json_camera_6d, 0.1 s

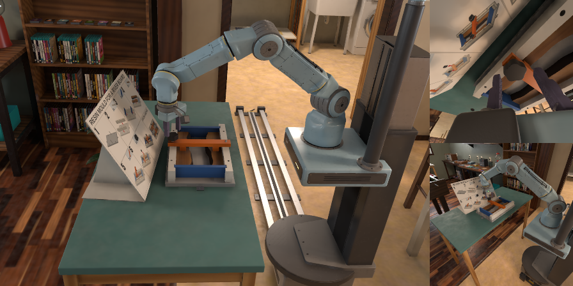R -160 -36 1344, -5 87 50, 56 -39 73, 50. Base. Camera 1555, 5 -87 -49
{"arm": {"position": [-0.160, -0.036, 1.344], "rotation": [-0.825, -0.317, 0.468, 0.564, -0.387, 0.730], "gripper": 0.050}, "base": [0.000, 0.000, 0.000]}

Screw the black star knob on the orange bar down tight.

{"arm": {"position": [-0.159, -0.039, 1.343], "rotation": [-0.887, -0.308, 0.343, 0.451, -0.425, 0.785], "gripper": 0.050}, "base": [0.000, 0.000, 0.000]}
